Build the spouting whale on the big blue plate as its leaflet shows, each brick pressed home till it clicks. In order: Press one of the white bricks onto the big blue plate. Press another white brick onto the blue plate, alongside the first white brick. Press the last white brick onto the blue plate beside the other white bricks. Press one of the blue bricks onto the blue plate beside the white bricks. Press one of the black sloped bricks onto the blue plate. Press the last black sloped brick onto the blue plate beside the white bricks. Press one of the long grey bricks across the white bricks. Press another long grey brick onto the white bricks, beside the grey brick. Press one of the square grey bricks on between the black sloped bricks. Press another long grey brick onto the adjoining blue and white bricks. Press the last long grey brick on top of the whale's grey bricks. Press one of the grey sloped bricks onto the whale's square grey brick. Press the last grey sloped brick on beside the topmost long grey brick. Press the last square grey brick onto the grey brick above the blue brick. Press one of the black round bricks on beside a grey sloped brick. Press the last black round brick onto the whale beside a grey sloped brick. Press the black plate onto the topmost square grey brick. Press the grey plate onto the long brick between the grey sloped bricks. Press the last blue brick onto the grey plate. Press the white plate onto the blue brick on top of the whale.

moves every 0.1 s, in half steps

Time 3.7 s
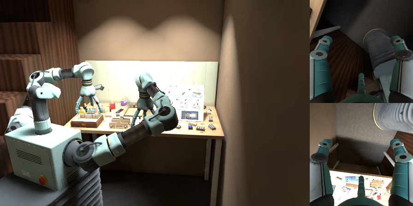C521 R485643547500600500409500542142t500418647i571541647m429541647e510608486 L399637587500600500591500458142t500582647i571459647m429459647e330591585

R497498499 L497498499
R493488513
R485474537
R476454567
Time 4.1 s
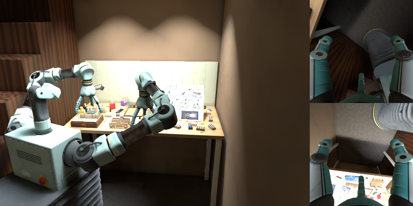C521 R484641550500600500409500542142t500418647i571541647m429541647e509607488 L399636587500600500591500458142t500582647i571459647m429459647e330591585

R465438593
R461430603
R463432598
R469442584
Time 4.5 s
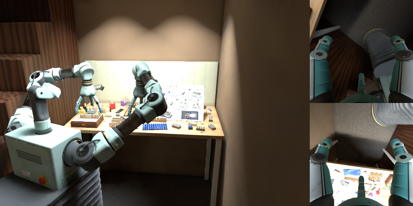C521 R479632564499600499409500542142t500418647i571541647m429541647e499598502 L399637587500600500591500458142t500582647i571459647m429459647e330591585

R477454564
R484468542
hold
R495492507502500499500
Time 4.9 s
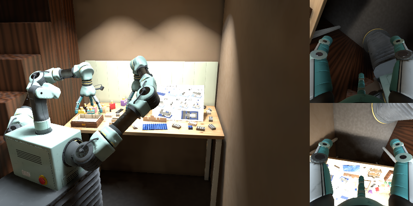C521 R476626573500600499409500542142t500418647i571541647m429541647e490593509 L399637587500600500591500458142t500582647i571459647m429459647e330591585

hold
R499498498
hold
R499496498
R499490498e498496505 L498490496e503494501
R498478496e498484505 L498478496e503482501
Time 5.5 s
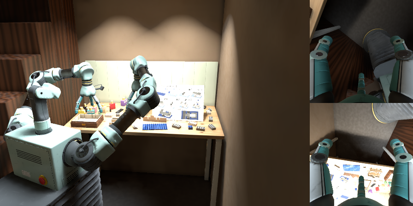C521 R476626574500600500409500542142t500418647i571541647m429541647e490593509 L399636587500600500591500458142t500582647i571459647m429459647e330591585

R498462496e498468505 L498462496e503466501
R498446496e496452505 L499446498e504454500
R498434496e491440505 L499434498e505444497
R497434499e492442506 L499434498e505442497
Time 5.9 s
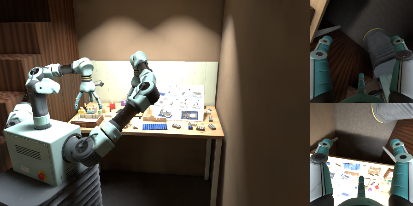C521 R476618574500600500409500542142t500418647i571541647m429541647e490586509 L399629587500600500591500458142t500582647i571459647m429459647e330584584

R497440499e495444507 L499438498e504444500
R497440499e497446506 L499440498e503446501
R499442498e497446506 L499442498e504446503
R499442498e497446506 L498442496e503446501
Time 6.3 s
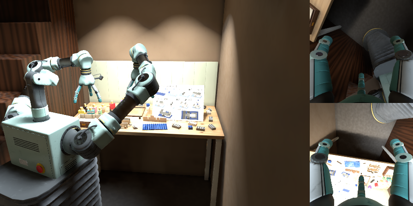C521 R476608574500600500409500542142t500418647i571541647m429541647e489576509 L399619587500600500591500458142t500582647i571459647m429459647e330575584

R498442496e498446505 L496444497e503448501
R498444496e498448505 L496444497e503448501
R496444497e498448505 L497446499e504450503
R496442497e497448506 L499442498e504448503
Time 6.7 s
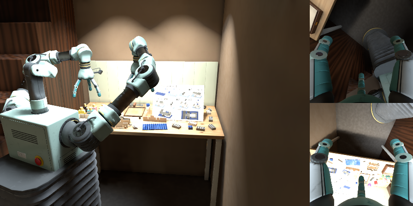C521 R476599574500600500409500542142t500418647i571541647m429541647e489567509 L399610587500600500591500458142t500582647i571459647m429459647e330566584

R497444499e498448505 L499444498e504448503
R499444498e498448505 L499442498e504446503
R499448498e501450506 L498448496e503450505
R498458496e505458506 L498458496e502456508
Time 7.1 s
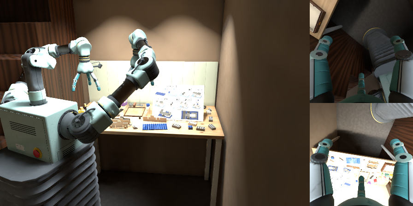C521 R476591574500600500409500542142t500418647i571541647m429541647e489558509 L399601587500600500591500458142t500582647i571459647m429459647e330557584

R498472496 L498474496
hold
hold
hold
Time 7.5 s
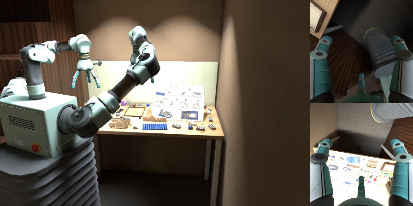C521 R476588574500600500409500542142t500418647i571541647m429541647e490555509 L399599587500600500591500458142t500582647i571459647m429459647e330553585

hold
hold
hold
hold
B503498501
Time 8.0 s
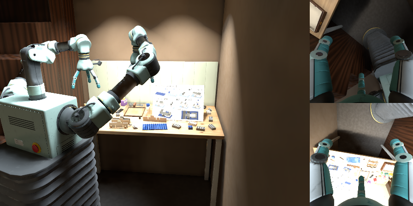C521 R476587574500600500409500542142t500418647i571541647m429541647e490555509 L399598587500600500591500458142t500582647i571459647m429459647e330553585

B507496502
B512493504
B517491505
B522488507
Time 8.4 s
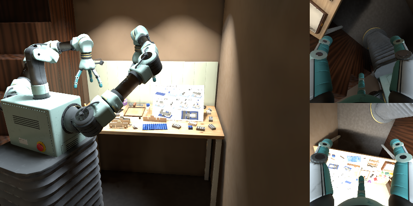C521 R480587578500600500409500541142t500418647i571541647m429541647e494555514 L402598591500600500591500459142t500582647i571459647m429459647e333553587

B526486508
B530483510
B534481511
B538479512
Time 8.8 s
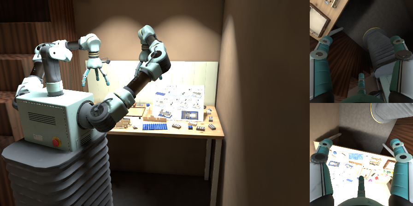C521 R489587590500600500408500539142t500418647i571541647m429541647e504555525 L411598600500600500592500462142t500582647i571459647m429459647e341553594

B542478513
B545476515
B548475516
B550473516
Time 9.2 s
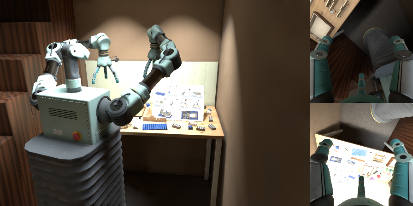C521 R501587608500600500406500535142t500418647i571541647m429541647e518555543 L422598615500600500594500465142t500582647i571459647m429459647e352553605

B552472516
R498498496 B554471517
B556470518
B557469518
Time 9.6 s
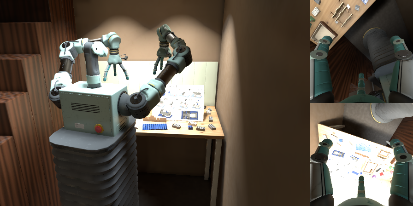C521 R514587629500600500405500530142t500418647i571541647m429541647e535555564 L436598632500600500595500470142t500582647i571459647m429459647e366553619

B557469518
B557470518
B557470518
B556470518
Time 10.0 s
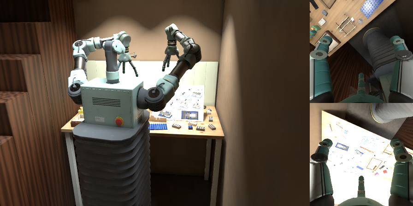C521 R528588652500600500403500525142t500418647i571541647m429541647e551555589 L449598651500600500597500475142t500582647i571459647m429459647e380553635

B555470518
B554471518
B552472517
B550473516
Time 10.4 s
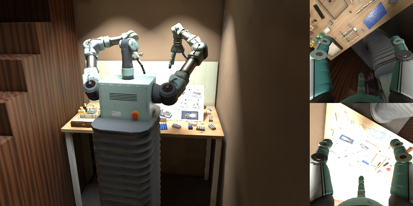C521 R539588675500600500402500520142t500418647i571541647m429541647e565555613 L460598670500600500598500480142t500582647i571459647m429459647e392553650

B547474515
B544476514
B541478513
L495496496 B537480512
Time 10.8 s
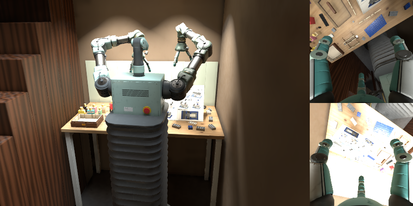C521 R547588693500600500401500516142t500418647i571541647m429541647e577555633 L469598685500600500599500484142t500582647i571459647m429459647e402553663

B533482511
B529484509
B526486508
B521489506
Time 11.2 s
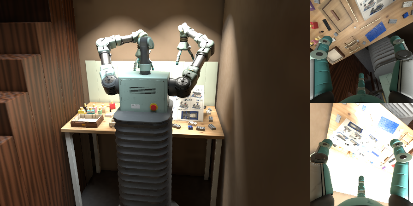C521 R552588706500600500401500514142t500418647i571541647m429541647e584555647 L474598696500600500599500486142t500582647i571459647m429459647e408553672

B516491505
B511494504
B507496503
hold
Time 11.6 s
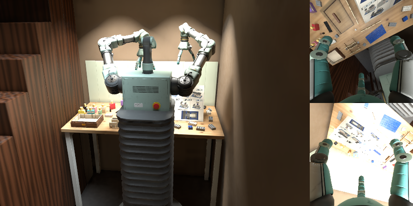C521 R554588710500600500401500513142t500418647i571541647m429541647e586555653 L476598699500600500599500487142t500582647i571459647m429459647e410553676

hold
hold
hold
hold
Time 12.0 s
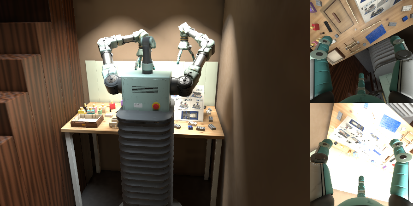C521 R553587710500600500401500513142t500418647i571541647m429541647e586555653 L475598699500600500599500487142t500582647i571459647m429459647e410553676

hold
hold
hold
hold
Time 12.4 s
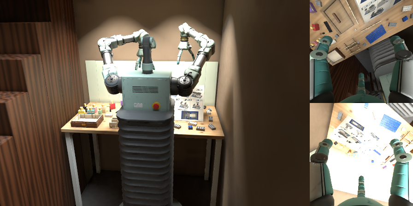C521 R553588710500600500401500513142t500418647i571541647m429541647e586555653 L475598699500600500599500487142t500582647i571459647m429459647e410553676

L484510499t500493500i494503500m506503500
L470524507t500488500i489506500m511506500
L450544512500492500500t500489500i490506500m510506500
L437554517500484500500t500491500i491506500m509506500
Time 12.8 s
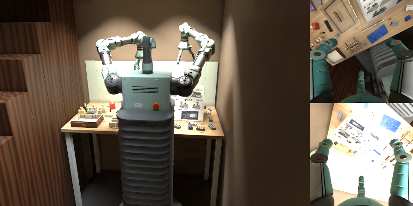C521 R553587710500600500401500513142t500418647i571541647m429541647e586555653 L471603701500600500599500489123t500570647i560465647m440465647e407555676

L427564520500474500500t500494500i491506500m509506500
L421570521500466500500t500495500i490505500m510505500
R498498496 L416572521500458500500t500495500i490505500m510505500
L414574522500452500500t500493500i490505500m510505500
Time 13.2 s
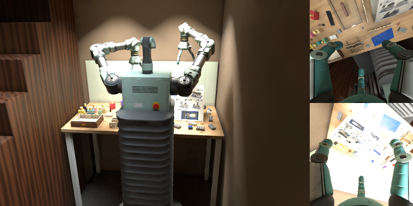C521 R553587710500600500401500513142t500418647i571541647m429541647e586555653 L458614704500600499600500508100t500562647i548472647m452472647e396563676

L414574522500448500500t500492500i490506500m510506500
L417574523500444500500t500492500i490506500m510506500
L417574523500442500500t500492500i490506500m510506500
L417574523501438502500t500492500i490506500m510506500
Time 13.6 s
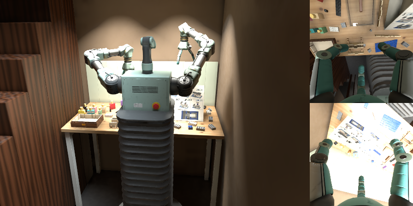C521 R553588710500600500401500513142t500418647i571541647m429541647e586555653 L444627709500600499592500539074t500552647i536479647m464479647e384573674

L416574521501436502500t500492500i491506500m509506500
L416574521501434502500t500489500i495503500m505503500
L417574523502434499500t500488500i497502500m503502500
L417576523500434500500
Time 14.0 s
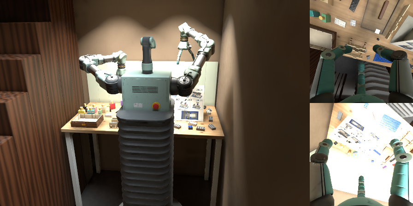C521 R553588710500600500401500513142t500418647i571541647m429541647e586555653 L430639713500600500572500570055t500538647i530483647m470483647e375582670

L419578522500434500500t500493498i489506497m511506497
L422580520501434502500t500496500i499500500m501500500
L427584520501434502500
L431588518501436502500
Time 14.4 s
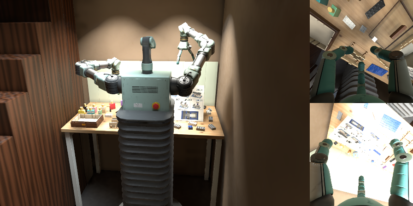C521 R553587710500600500401500513142t500418647i571541647m429541647e586555653 L418653717500600499541500591048t500533647i527484647m473484647e369591666

L436592515500440500500i502499500m498499500
L442594514503442501500
L450598512503446501500
L458600510501450502500
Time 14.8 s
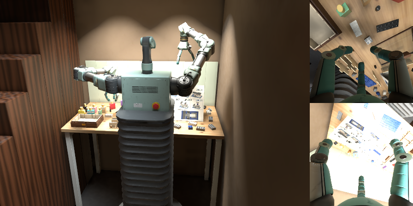C521 R553587710500600500401500513142t500418647i571541647m429541647e586555653 L408669719500600500510500600050t500533647i528484647m472484647e365600664

L466600509500458500500
L476594506500464500500
L486582503502472499500
L493568499503480501500
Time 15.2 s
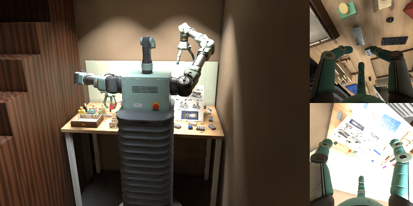C521 R553588710500600500401500513142t500418647i571541647m429541647e586555653 L404685721500600499489501599050t500533647i528484647m472484647e365608664

L498552496
L501540497500494500500
L501524497500498500500
L502512499
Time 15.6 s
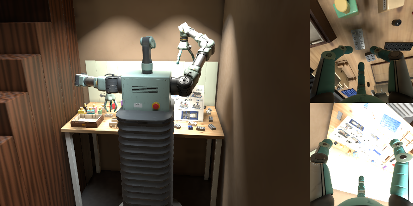C521 R553587710500600500401500513142t500418647i571541647m429541647e586555653 L404691721500600500486500599050t500533647i528484647m472484647e366612664

hold
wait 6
L502494495
hold
L502494495
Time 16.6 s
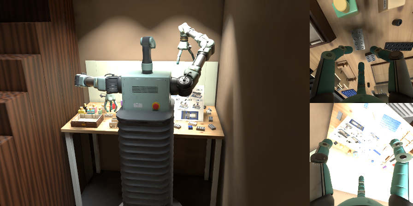C521 R553588710500600500401500513142t500418647i571541647m429541647e586555653 L404692720500600500486500599050t500533647i528484647m472484647e366612664

hold
hold
L497506495
L494516492
L490528489
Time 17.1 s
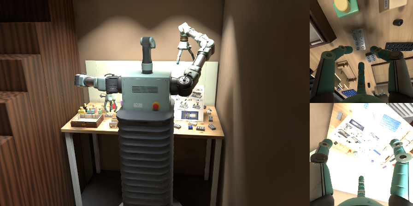C521 R553588710500600500401500513142t500418647i571541647m429541647e586555653 L403693720500600500486500599050t500533647i528484647m472484647e366613663

L488536490
L492540493
L497538495
L501528497
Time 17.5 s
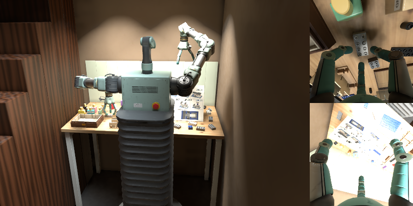C521 R553587710500600500401500513142t500418647i571541647m429541647e586555653 L402699719500600500486500599050t500533647i528484647m472484647e366616663

L502518499
L502510499
hold
hold
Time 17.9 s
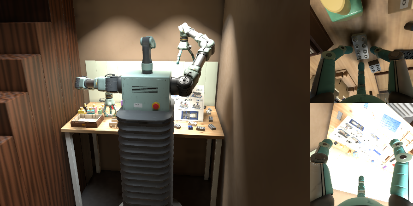C521 R553588710500600500401500513142t500418647i571541647m429541647e586555653 L402702719500600500486500599050t500533647i528484647m472484647e366617663

hold
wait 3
Lt500491500i493504500m507504500
Lt500487500i490506500m510506500
Lt500497499i498501499m502501499
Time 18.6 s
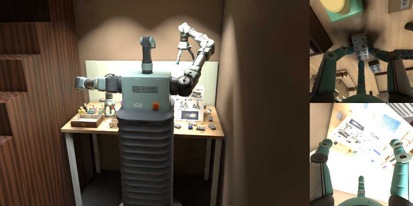C521 R553587710500600500401500513142t500418647i571541647m429541647e586555653 L402702719500600500486500599037t500526647i523486647m477486647e366617663

Lt500496498i494504498m506503498
L503494496t500496498i494505497m505503498
L501490497
L501482497t500495498
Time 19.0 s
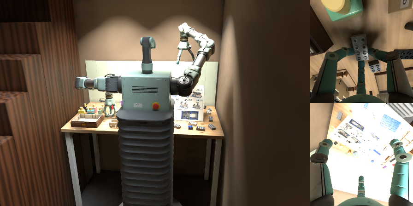C521 R553588710500600500401500513142t500418647i571541647m429541647e586555653 L402702719500600500486500599031t500525646i521486646m482489645e366617663

L501476497
L503470496
L503468496
L501470497
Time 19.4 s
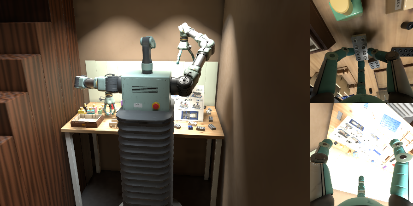C521 R553587710500600500401500513142t500418647i571541647m429541647e586555653 L402698719500600500486500599031t500525646i521486646m482490645e365616663

Lt500497499i498504499m499500500
hold
Li498505499
hold
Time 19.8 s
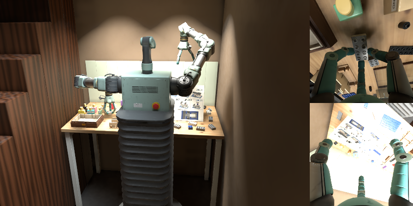C521 R553587710500600500401500513142t500418647i571541647m429541647e586555653 L402696719500600500486500599032t500525646i522486646m482489645e365615662

hold
L505462497500502500500
L516428496500510500500i496504498m501500500
L546394494500530500500
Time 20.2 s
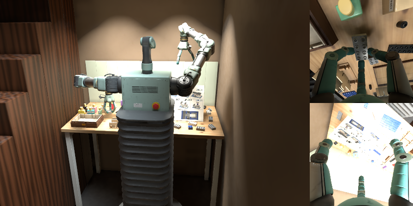C521 R553588710500600500401500513142t500418647i571541647m429541647e586555653 L402692719500600500487500599032t500525646i523487646m482489645e365613662

L582386489500554500500
L623402486500578500500i496505498e546448553
L652430484500596500500
L670460479500610500500t500496499
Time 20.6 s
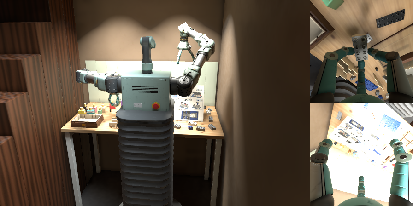C521 R553587710500600500401500513142t500418647i571541647m429541647e586555653 L418676718500600500524500597032t500525646i522487646m482489645e369604668

L676480474500620500500i495505498m501501499
L676490465500626500500
L673494455500632500500
L667496440500634500500
